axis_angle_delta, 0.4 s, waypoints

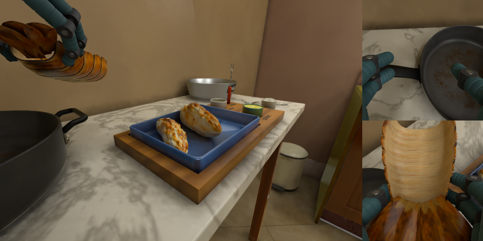R 501 -109 1089, 52 -38 -77, -59 -80 0, 65, tips 0 -45 145, 12 41 146, -12 32 146. L 477 218 1117, 76 -9 -64, -11 -99 1, 73, tips 0 46 145, 12 -44 147, -12 -44 147. Base. Head -46 20. Camera 173 -67 1073, 65 -67 -34, -72 -70 0

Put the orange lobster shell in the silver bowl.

right position: 0.0 0.0 0.0; rotation: -0.38 -0.92 0.00 0.1; gripper: 5.1; thumb: 0.0 0.8 -0.1; index: 0.0 -0.6 -0.1; middle: 0.0 -0.7 -0.2
left position: 0.0 0.0 0.0; gripper: 7.3; thumb: 0.0 -0.1 0.0; index: 0.0 0.0 0.0; middle: 0.0 0.0 0.0
base: -0.4 -6.0 0.0
